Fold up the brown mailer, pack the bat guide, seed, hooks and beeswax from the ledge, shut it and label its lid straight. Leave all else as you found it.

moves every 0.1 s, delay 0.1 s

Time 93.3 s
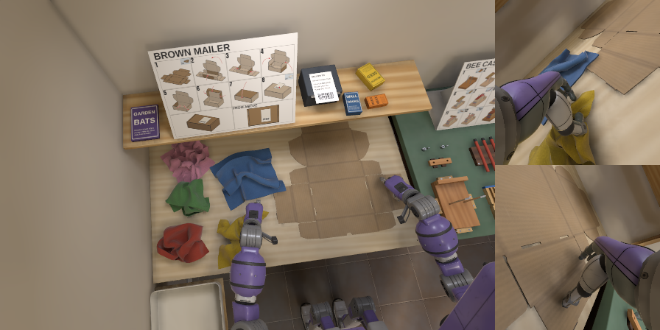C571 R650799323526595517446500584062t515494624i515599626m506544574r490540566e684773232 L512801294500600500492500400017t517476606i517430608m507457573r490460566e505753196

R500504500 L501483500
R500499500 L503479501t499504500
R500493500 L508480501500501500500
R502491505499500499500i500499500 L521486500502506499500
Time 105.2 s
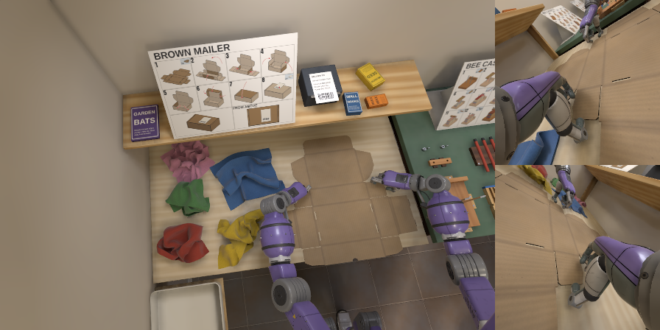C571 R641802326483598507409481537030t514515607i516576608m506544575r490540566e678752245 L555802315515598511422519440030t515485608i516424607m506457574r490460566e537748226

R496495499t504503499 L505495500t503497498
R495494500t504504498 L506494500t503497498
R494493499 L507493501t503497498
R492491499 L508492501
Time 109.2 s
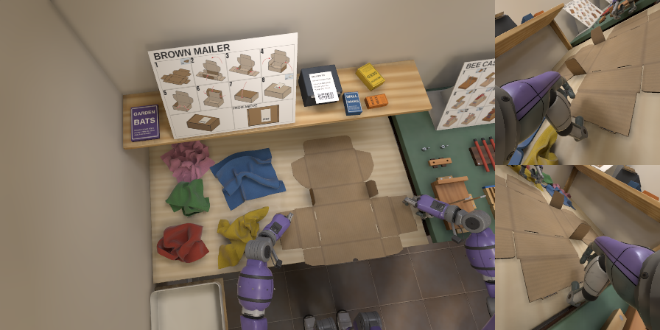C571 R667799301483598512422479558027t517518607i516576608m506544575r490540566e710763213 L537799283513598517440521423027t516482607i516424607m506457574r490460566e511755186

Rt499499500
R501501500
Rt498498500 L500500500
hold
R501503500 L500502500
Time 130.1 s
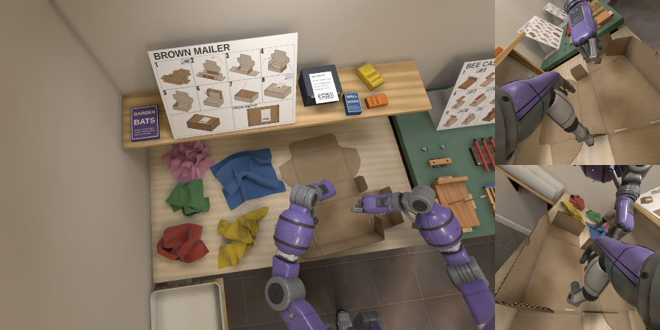C571 R612778295493600501400493506027t516517607i516576608m506543574r490540566e680756241 L571773308498600505410500456069t515511623i515396624m506457578r490460568e532740228

Li504499500m499447533r498435545
Lm500460512r499440522
Lm500477501r500471503
Lm500488500r500488498
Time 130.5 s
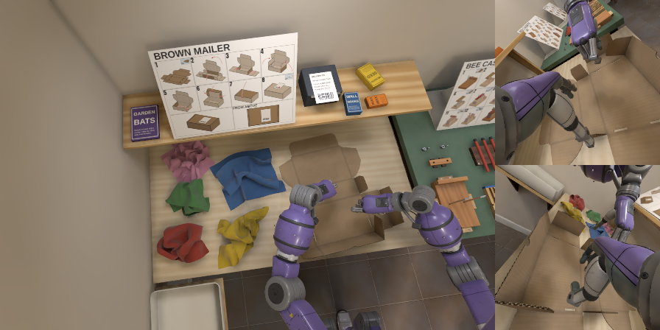C571 R612778295493600501400493506027t516517607i516576608m506543574r490540566e680756241 L571773308498600505410500456096t515512623i521394624m504406626r488405624e532740228

hold
Rt500499502i500502503m500500502
Rt501494510i500509512m499502515r500499508
Rt502485516i501520517m498519539r499505531
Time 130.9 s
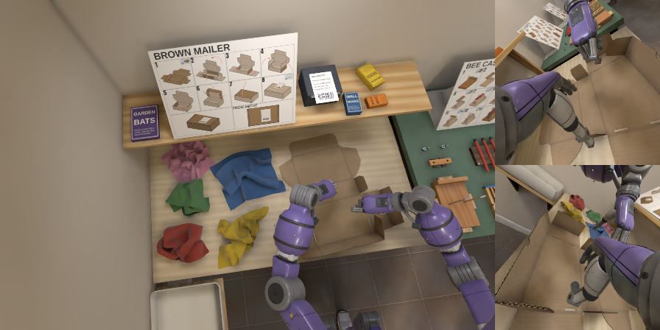C571 R612778295493600501400493506029t516516608i516578610m506543576r490540566e680756241 L571773308498600505410500456096t515512623i521394624m504394626r488393622e532740228

Rt498476514i503525512m498543547r497536552
Rt498479507i505515505m499553533r496563545
Rt500487501i504505500m500540512r498559523
Rt500494498i502503499m500523500r501530503
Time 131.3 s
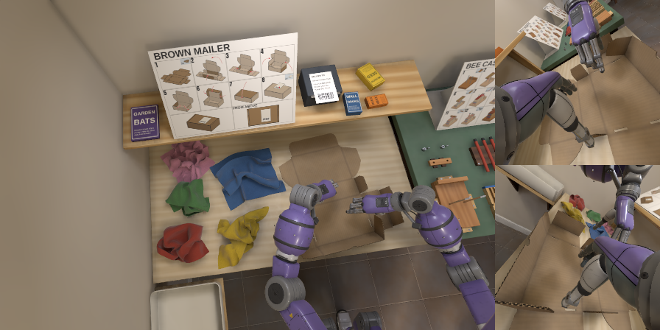C571 R612778295493600501400493506089t515491624i520603625m504589626r486585623e680756241 L571773308498600505410500456096t515512623i521394624m504394626r488393622e532740228

Rt499497499i501503499m500512499r501513498
Rm500507500
B504500500
B514500500
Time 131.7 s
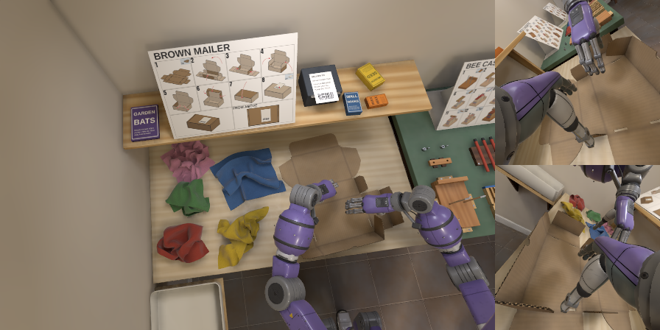C571 R612778295493600501400493506096t515487623i521606624m504606625r487606622e680756241 L571773308498600505410500456096t515512623i521394624m504394626r488393622e532740228

L500501502 B525500499
B528500499
B520500499
hold
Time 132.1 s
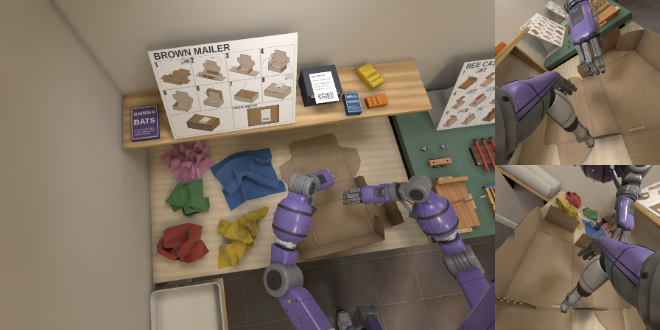C571 R611779306493600500400493506096t515487623i521606624m504606625r487607622e679756249 L570773318498600504410500456096t515512623i521394624m504394626r488393622e531740237

hold
hold
hold
hold
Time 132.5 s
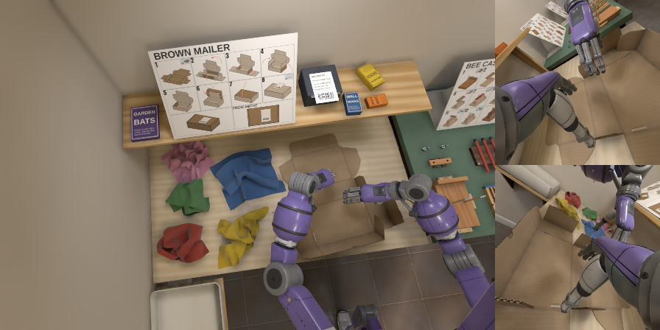C571 R611778305493600501400493506096t515487623i521606624m504606625r487607622e679756251 L570773318498600505410500456096t515512623i521394624m504394626r488393622e531740239

hold
hold
hold
hold
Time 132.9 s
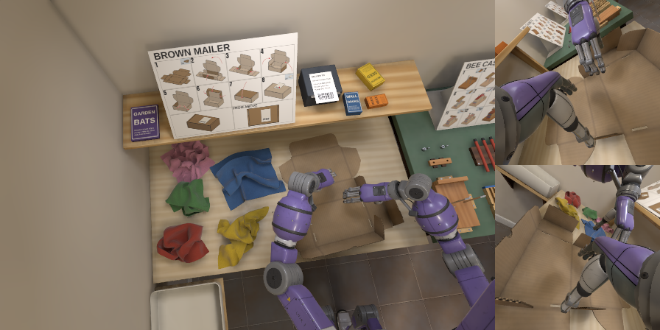C571 R611778305493600501400493506096t515487623i521606624m504606625r487607622e679756251 L570773318498600505410500456096t515512623i521394624m504394626r488393622e531740238

Rt500501500i500498501m500499500r500499500 L501500499500499500500t500496501i500502501r500501500
R501500503500499500500t500506501i500490501m500494500r500494500 L504501492500495500500t500491501i500509501m500506499r500506500
R502500506500498499500t500511501i500485501m500488500r500488500 L506501485500491500500m500511499r500512500
R503500507500497499500t500515501i500487500m500488500r500488500 L508501482500489499500t500493500m500510500
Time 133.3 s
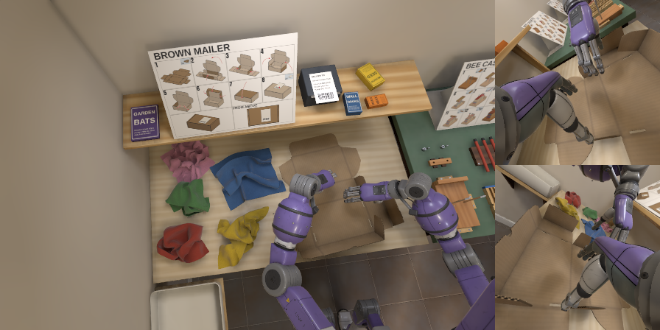C571 R611778306493600500400493505094t515491624i521599626m504603625r487603622e679756251 L571773316497600505413500451092t515506624i521401626m504397625r488397622e530741237

R503500507500497499500t500514501i500490500m500488500r500488500 L509501481500488499500t500496500i500503500r500504500
R503500507500497500500t500513500i500488500m500488500r500488500 L509502481499488499500t500491501i500505501r500501500
R503500507500497500500t500513500i500488500m500488500r500488500 L509502482499488499500t500499500i500502500
R503501508500497499500t500512500i500489500m500488500r500488500 L509502481499488499500
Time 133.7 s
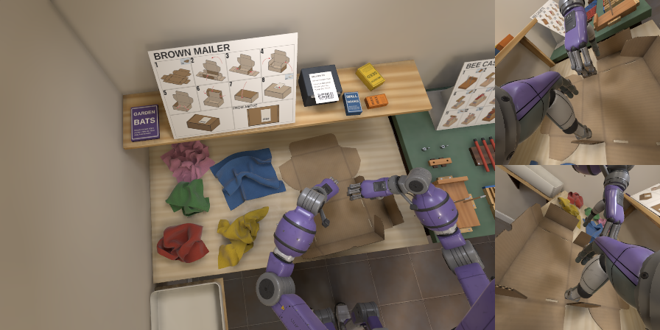C571 R612778309494600500400494500061t515509624i521583626m504587625r487587622e677753254 L574774308498600504423501437077t515498625i521406626m504405625r488404622e525746230

R503500508500497499500t500511500i500488500m500488500r500488500 L508502481500489500500
R503499507500498499500t500509500i500489500m500488500r500488500 L508501481500489500500
R503500507500498499500t500509500i500494500m500490500r500493500 L509501481499488499500
R503500508501497499500t500503500i500497500m500495500r500495500 L509502481499488499500
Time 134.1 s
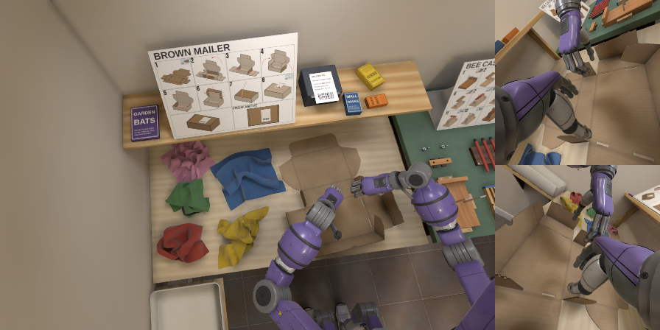C571 R613779312496600500400496497036t515520625i521570626m504573625r487573622e676751256 L578774301498600503433501426080t515500624i521406625m504405625r488405622e523750224

R503501508501497499500t500503500m500497500r500497500 L509502482499488499500
R503501507500497500500t500502499i500497499 L509502482500489500500
R503500507500497500500t501510498i500494499m500497499 L509502482500489500500
R503500507500497499500t500502500i500499500m500499500r500499500 L508504485499488499500
